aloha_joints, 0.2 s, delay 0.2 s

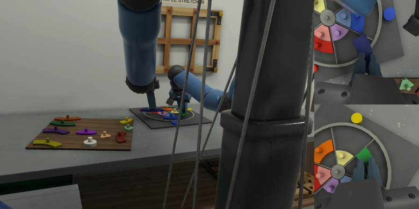R joints -16 18 90 -29 -90 56, 612 -180 53, 39 -40 -83, -71 -70 0, 10. L joints -19 39 65 12 -105 -94, 604 -18 78, -9 -19 -98, -90 44 -1, 10. Torso joints 676. Base. Camera -544 402 409, 90 -35 -26, -35 -94 4
[-0.338, 0.689, 1.135, 0.218, -1.838, -1.637, 0.11, -0.272, 0.316, 1.568, -0.508, -1.568, 0.979, 0.10, 0.676, 0.000, 0.000, 0.000]

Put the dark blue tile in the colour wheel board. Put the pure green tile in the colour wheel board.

[-0.338, 0.688, 1.135, 0.218, -1.838, -1.635, 0.00, -0.276, 0.310, 1.560, -0.507, -1.554, 0.982, 0.00, 0.676, 0.000, 0.000, 0.000]
